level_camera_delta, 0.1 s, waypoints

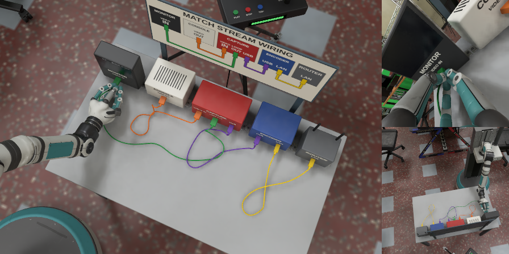R -272 1351 565, 38 25 89, -30 95 -13, 2, tips 0 -3 145, 11 -2 151, 6 8 146, -5 12 147, -11 -6 147. Base. Camera 1403, 0 95 30, 100 0 0

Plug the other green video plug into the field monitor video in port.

R505498493491494494504t500491502i501499496m501502501r498497500l500502500 B500499500
